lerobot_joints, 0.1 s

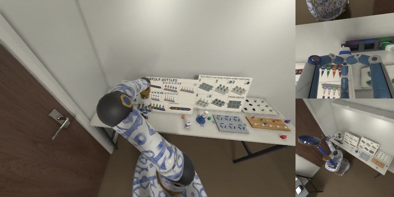R joints -62 42 -71 113 45 61 -66, 466 61 899, -1 -1 -100, 81 59 -1, 9, tips 0 -12 132, 12 7 132, -11 6 132. Torso joints 485. Base. Camera 18 135 1509, 67 -14 -73, -20 -98 0
{"j1.pos": -61.6, "j2.pos": 41.8, "j3.pos": -70.7, "j4.pos": 112.7, "j5.pos": 45.4, "j6.pos": 60.9, "j7.pos": -66.3, "grip.pos": 7, "thumb_x.pos": 0.0, "thumb_y.pos": -11.8, "thumb_z.pos": 131.6, "index_x.pos": 11.8, "index_y.pos": 6.6, "index_z.pos": 131.5, "middle_x.pos": -11.0, "middle_y.pos": 6.1, "middle_z.pos": 131.6, "t1.pos": 484.6, "forward.pos": 0.0, "left.pos": 0.0, "turn_left.pos": 0.0}

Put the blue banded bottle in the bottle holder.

{"j1.pos": -62.9, "j2.pos": 43.8, "j3.pos": -68.7, "j4.pos": 106.6, "j5.pos": 45.8, "j6.pos": 64.0, "j7.pos": -62.9, "grip.pos": 0, "thumb_x.pos": 0.0, "thumb_y.pos": -3.1, "thumb_z.pos": 125.6, "index_x.pos": -0.4, "index_y.pos": -0.1, "index_z.pos": 122.3, "middle_x.pos": 0.7, "middle_y.pos": -0.5, "middle_z.pos": 122.5, "t1.pos": 483.5, "forward.pos": 0.1, "left.pos": 0.1, "turn_left.pos": 0.0}
